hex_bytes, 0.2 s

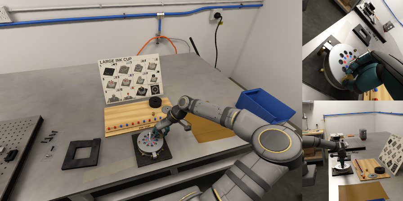R 50 586 421, 1 100 1, -100 1 -9, 11, tips 14 27 104, 20 49 105, 5 52 104. Base. Camera 661, 0 65 76, 100 0 0

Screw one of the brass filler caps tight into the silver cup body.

7FF8067F97F57FFD31FFF800800800800800800800800800800800800
